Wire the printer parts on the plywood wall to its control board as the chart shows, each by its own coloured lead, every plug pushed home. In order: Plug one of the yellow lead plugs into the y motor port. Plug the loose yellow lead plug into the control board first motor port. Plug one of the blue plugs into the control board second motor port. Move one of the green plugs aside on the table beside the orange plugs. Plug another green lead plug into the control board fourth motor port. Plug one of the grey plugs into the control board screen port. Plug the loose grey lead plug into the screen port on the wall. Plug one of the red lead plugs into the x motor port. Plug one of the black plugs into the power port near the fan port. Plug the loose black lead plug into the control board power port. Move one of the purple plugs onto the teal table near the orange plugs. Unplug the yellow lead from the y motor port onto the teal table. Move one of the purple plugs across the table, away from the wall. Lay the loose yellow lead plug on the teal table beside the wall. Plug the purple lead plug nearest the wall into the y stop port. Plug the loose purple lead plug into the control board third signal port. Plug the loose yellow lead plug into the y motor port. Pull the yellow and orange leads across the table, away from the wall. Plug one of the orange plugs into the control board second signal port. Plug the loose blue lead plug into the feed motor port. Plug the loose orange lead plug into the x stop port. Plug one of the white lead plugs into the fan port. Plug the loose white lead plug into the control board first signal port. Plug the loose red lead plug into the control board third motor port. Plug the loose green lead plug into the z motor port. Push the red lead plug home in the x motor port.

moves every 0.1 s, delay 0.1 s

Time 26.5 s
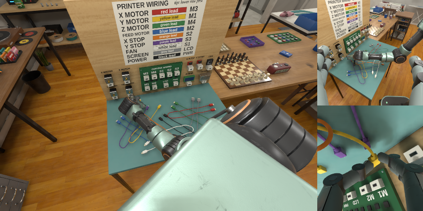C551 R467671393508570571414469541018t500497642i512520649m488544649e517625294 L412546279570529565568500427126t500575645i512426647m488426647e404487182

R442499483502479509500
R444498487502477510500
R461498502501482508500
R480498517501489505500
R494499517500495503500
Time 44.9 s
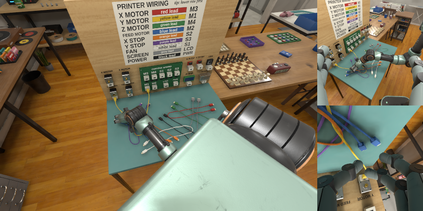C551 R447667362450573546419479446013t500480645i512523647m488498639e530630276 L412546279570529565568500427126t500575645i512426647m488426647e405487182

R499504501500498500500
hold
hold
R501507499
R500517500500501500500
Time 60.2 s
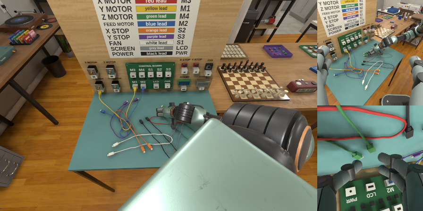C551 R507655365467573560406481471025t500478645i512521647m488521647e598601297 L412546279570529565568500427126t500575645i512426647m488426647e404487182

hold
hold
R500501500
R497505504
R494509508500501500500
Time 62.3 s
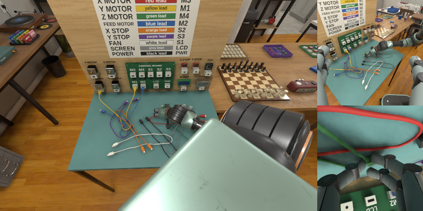C551 R502665372468573561406481473003t500485646i512509643m488500640e585615289 L412546279570529565568500427126t500575645i512426647m488426647e404487182

hold
hold
hold
Ri500481490
hold
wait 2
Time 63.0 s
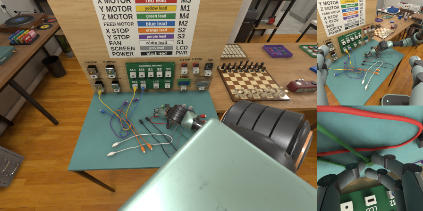C551 R502665372468573561406481473002t500484646i512509643m488498639e585615289 L412546279570529565568500427126t500575645i512426647m488426647e404487182

hold
hold
hold
hold
hold
hold
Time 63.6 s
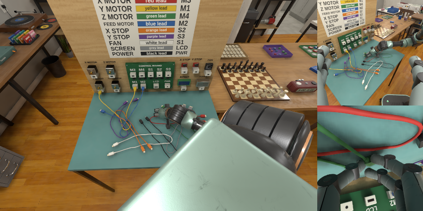C551 R502665372468573561406481473002t500484646i512509642m488498639e585615289 L412546279570529565568500427126t500575645i512426647m488426647e404487182

hold
hold
hold
R501499500
R500488500500498500500
R498476500500495500500
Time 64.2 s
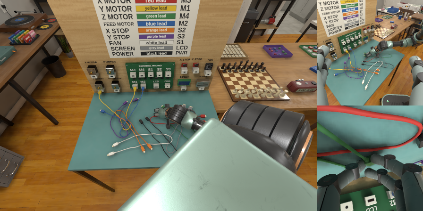C551 R502665372468573561406481473002t500484646i512509642m488498639e585615289 L412546279570529565568500427126t500575645i512426647m488426647e404487182

R493473500500484500500
R488478499500472500500
R485484493499464500500
R486488485499462500500
R489492475500464500500
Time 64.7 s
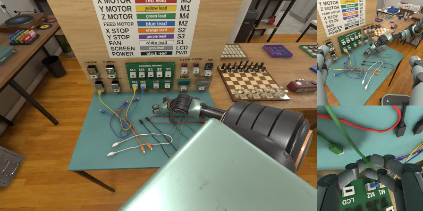C551 R497655370449573545421481441002t500484647i512509642m488498639e596599306 L412546279570529565568500427126t500575645i512426647m488426647e404488182

R491494467500466501500
R494497457500465501500
R497499448500463500500
R501503443500465500500
R503505441500466500500
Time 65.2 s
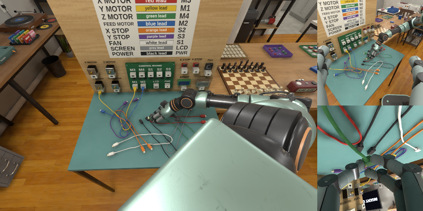C551 R492653350432573506472482406002t500484647i512508642m488498639e600586314 L412546279570529565568500427126t500575645i512426647m488426647e404487182

R506507439499467500500
R508508440499468500500
R511511446499467500500
R513514454500466500500
R511518471500473500500
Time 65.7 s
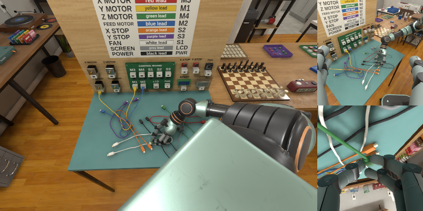C551 R496657320441573467529481406002t500484647i512508642m488498639e600595305 L412546279570529565568500427126t500575645i512426647m488426647e404487182

R508521486499483500500
R505516495499491500500
hold
hold
hold
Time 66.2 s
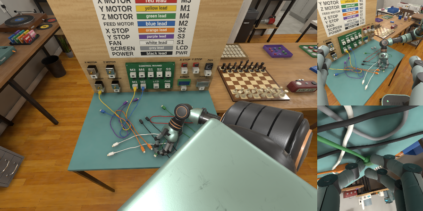C551 R500665311452573451555481419002t500484647i512508642m488498639e592607296 L412547279570529565568500427126t500575645i512426647m488426647e404487182

hold
Rt500511496i500486494
Rt500486499i500511500
Rt500485498i500509498
Rt500486497
Rt500485498i500513500
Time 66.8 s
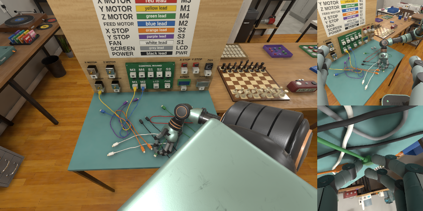C551 R499665312452573451555481418012t500476646i512513641m488498639e592608296 L412546279570529565568500427126t500575645i512426647m488426647e404487182

Rt500492500i500509502
Rt500497502i500505502
hold
Ri500499501
hold
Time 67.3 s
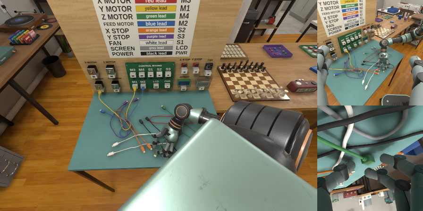C551 R499665312452573451555481418026t500467645i512523642m488498639e592607297 L412546279570529565568500427126t500575645i512426647m488426647e404487182

hold
hold
R502489501t500508500i500501504m500523508
R503477503500502499500t500511500
R497473504500512499500t500507500i500500503
R490476504500524500500t500506500i500497501
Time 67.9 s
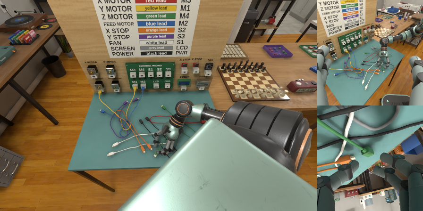C551 R500659313451573453552481417028t500475646i512524646m488515646e595602301 L412546279570529565568500427126t500575645i512426647m488426647e404487182

R488484510500532501500t500502499i500498499m500501499
R489493519500536501500t500505498i500496499m500497498
R494499532500536501500t500501500i500498500m500501500
R499501540500534501500
R504501546500532500500
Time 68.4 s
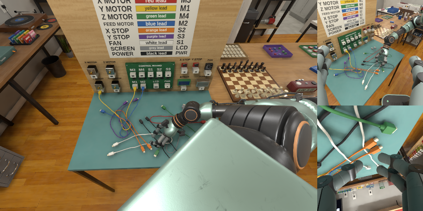C551 R495654325433573488497481402023t500479645i512520646m488519646e604583311 L412546279570529565568500427126t500575645i512426647m488426647e404488182

R507501547500529500500
R511500550500527501500
R513500549500525501500
R515501548500525500500
R517500550501526500500
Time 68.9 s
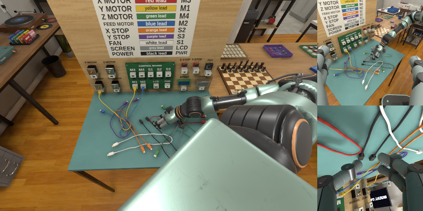C551 R499655351435573521451481415025t500478646i512520647m488520647e603572320 L412546279570529565568500427126t500575645i512426647m488426647e404487182

R520500548501527500500
R523500541500528500500
R525500532500528500500
R523499518500525500500
R518499504501520500500
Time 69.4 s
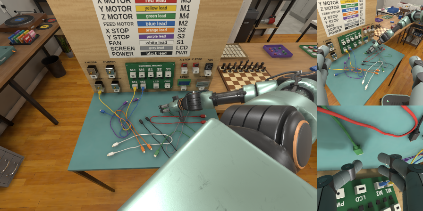C551 R511656373452573548417481447025t500478646i512520647m488520647e602571321 L412546279570529565568500427126t500575645i512426647m488426647e404487182

R512498498501512500500
R505498498500505500500
hold
hold
R499504504
